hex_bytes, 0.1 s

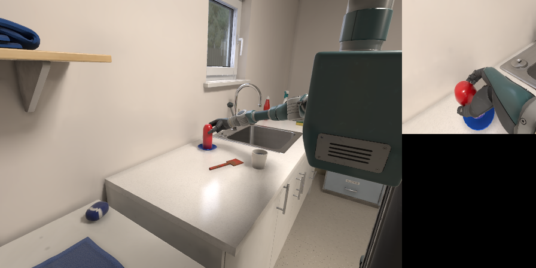R 51 353 1227, -82 54 -17, -20 0 98, 63, tips 16 5 125, 24 82 126, 7 84 125, -10 42 57, -22 41 52. Camera 1375, 1 29 96, 100 -3 0

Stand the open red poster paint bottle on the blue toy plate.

8008008008008008001C77FA80D8018008008007F38088018018047F280A7FF828
